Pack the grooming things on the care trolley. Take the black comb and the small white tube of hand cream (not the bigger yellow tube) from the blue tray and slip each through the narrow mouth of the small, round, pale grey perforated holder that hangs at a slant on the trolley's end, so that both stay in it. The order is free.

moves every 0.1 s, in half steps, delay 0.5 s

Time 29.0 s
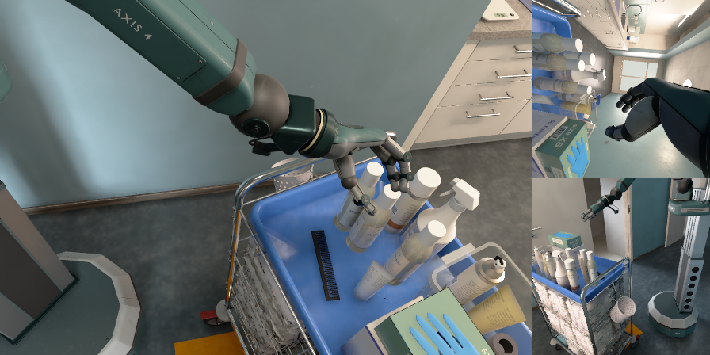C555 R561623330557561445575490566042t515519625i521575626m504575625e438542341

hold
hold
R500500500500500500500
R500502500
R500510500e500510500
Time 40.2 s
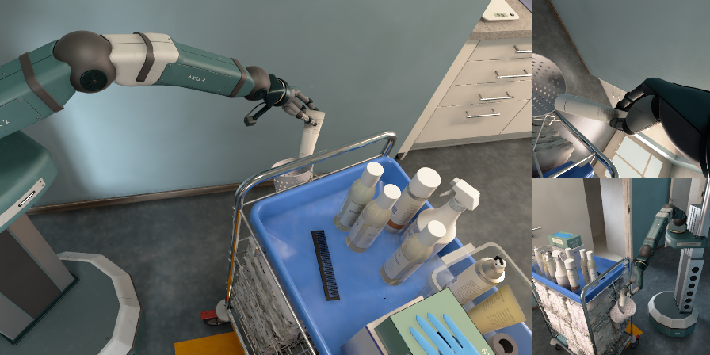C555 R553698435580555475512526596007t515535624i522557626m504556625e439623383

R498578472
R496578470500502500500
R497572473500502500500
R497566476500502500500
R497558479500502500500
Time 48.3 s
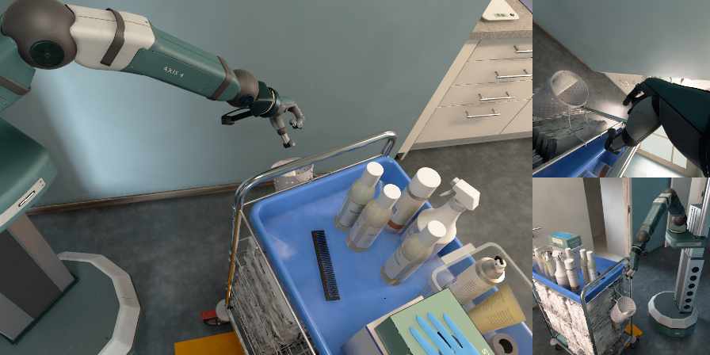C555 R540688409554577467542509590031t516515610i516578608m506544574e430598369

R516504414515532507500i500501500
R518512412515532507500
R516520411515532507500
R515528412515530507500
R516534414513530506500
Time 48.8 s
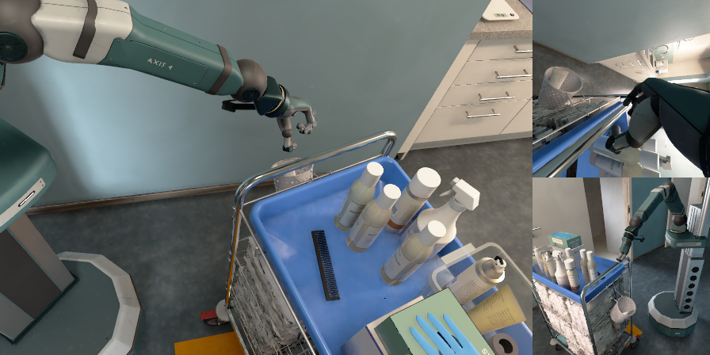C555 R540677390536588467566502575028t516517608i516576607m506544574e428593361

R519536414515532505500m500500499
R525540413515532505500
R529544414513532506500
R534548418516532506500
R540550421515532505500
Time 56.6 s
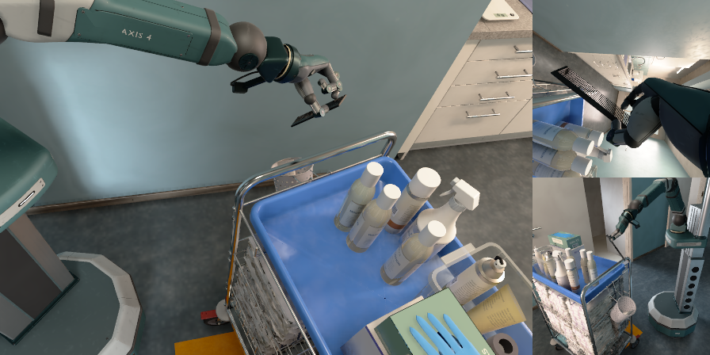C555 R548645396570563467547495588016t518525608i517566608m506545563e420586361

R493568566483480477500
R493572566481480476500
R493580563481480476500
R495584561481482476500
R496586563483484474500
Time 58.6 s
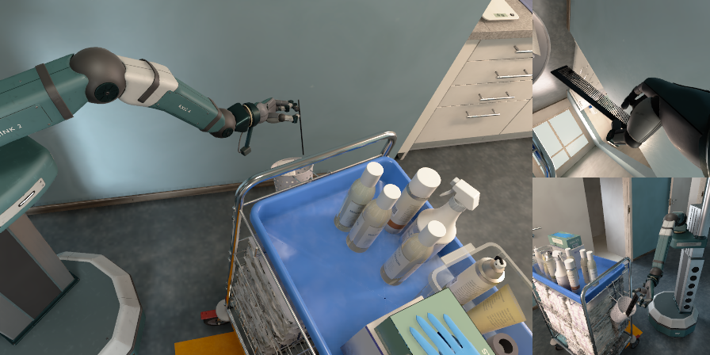C555 R547707447599490495507532594016t518525608i517567608m506545563e439637390

R510516458510508516500
R511532457509510513500
R513548461506508508500
R513562464503506505500
R511562472502506501500
R508558478500504500500
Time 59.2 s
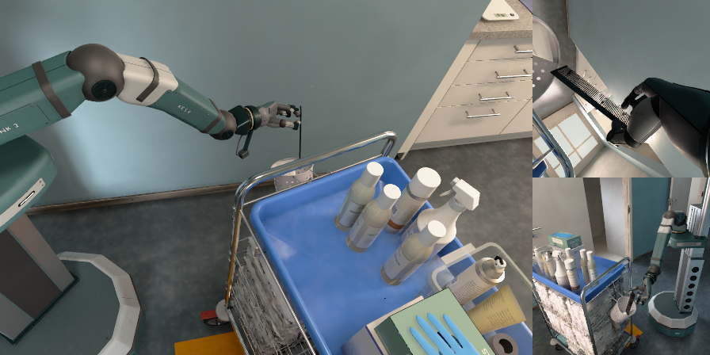C555 R548708439599502490509526596016t518525608i517567608m506545563e440633386

R509556481
R507550482500502500500
R505542485500502500500
R504534490
R504530493502502501500
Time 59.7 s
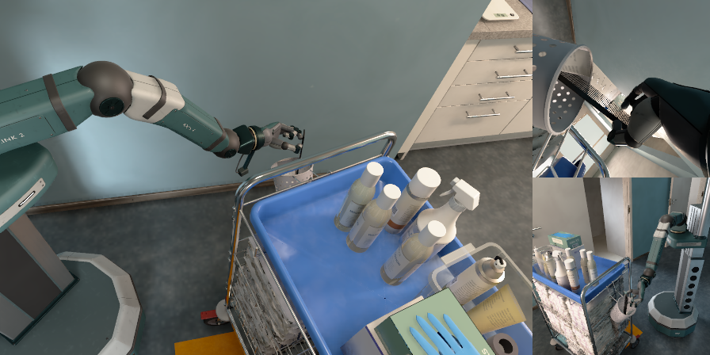C555 R551723430598508484514523596016t516525608i517567608m506545563e443644384

R504524493
R501512496
R498504499501500498500
hold
hold
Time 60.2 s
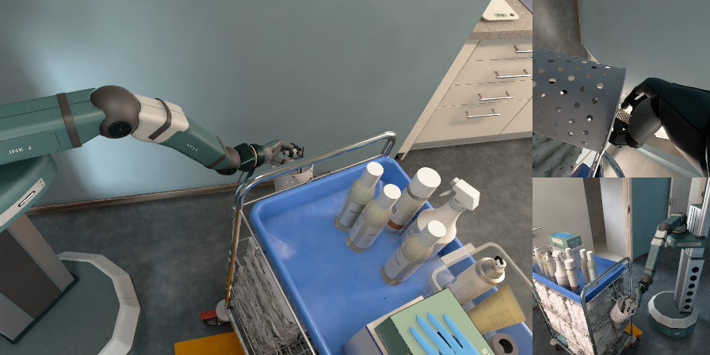C555 R553735425598509482516523596016t514525607i517567609m506545563e445654382

Rt504514494i503486493
Rt501505498i501495498
Rt500499500i500501500
Rt499496501i499503500
Rt499494500i499506500
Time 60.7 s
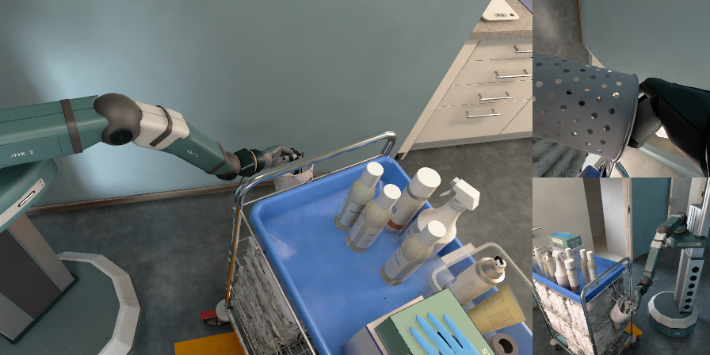C555 R553737424598508481516523596016t514525607i517567609m506545563e445656382

Rt500494500i499508499m500499505
Rt501497499i499505499m500498507
Rt502499499m500498507
R500496500m500500506
R498482506m500500504
R495466512500498500500m500500503
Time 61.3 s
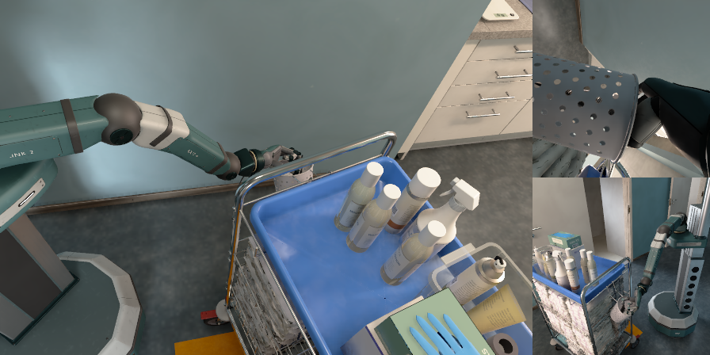C555 R553737425598509481516523596024t514520607i517573609m506545564e445656382

R493450515500498500500
R491438519500496500500
R490424521
R490412521500496500500
R493404518
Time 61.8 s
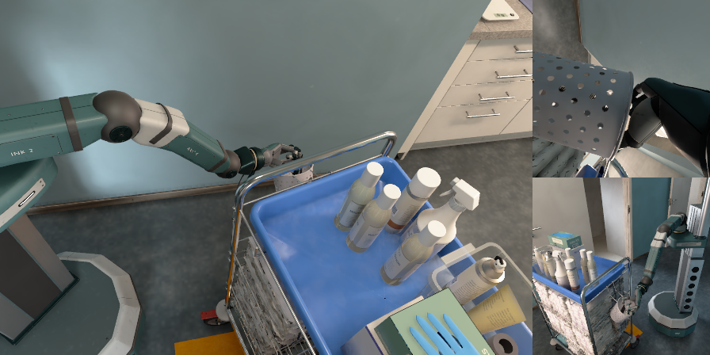C555 R552734426598508482516522596025t516519606i516575608m506543573e444653382

R494404513500498500500
R495412512500498500500
R496422510
R496438507
R496452505
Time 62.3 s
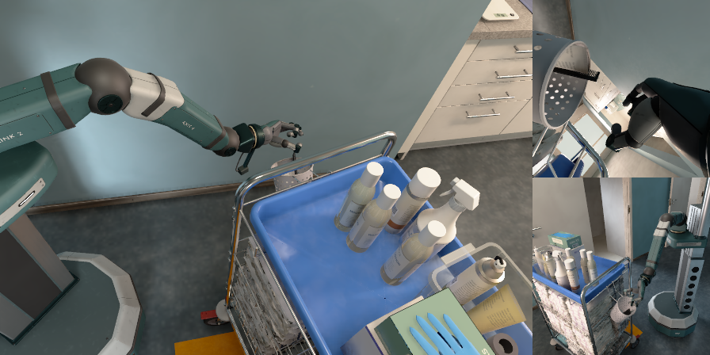C555 R550712432598508485513523597025t516519606i516575608m506543574e441633384

R499474502500500500500
R502492501
hold
hold
hold
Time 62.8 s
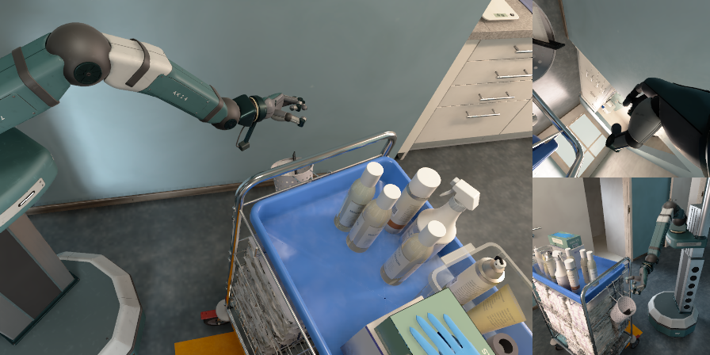C555 R549693434599508486511523597025t516519606i516575608m506543574e437619383

hold
hold
hold
hold
hold
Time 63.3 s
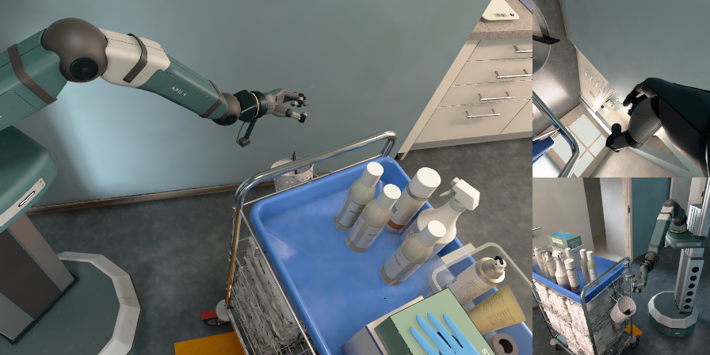C555 R549692434599509486511523597025t516519606i516575608m506543574e437618382

hold
hold
hold
hold
hold
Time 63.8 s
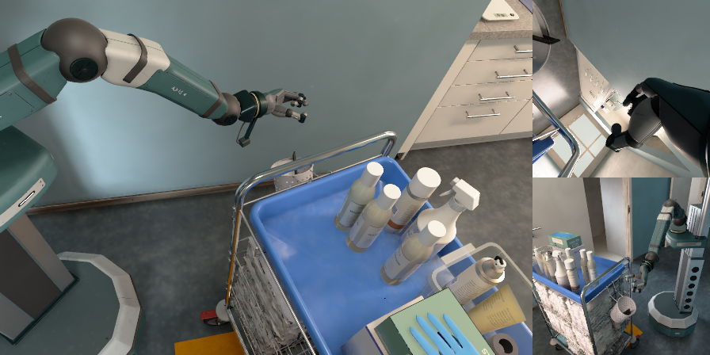C555 R549692434599509486511523597025t516519606i516575608m506543574e437618382

done
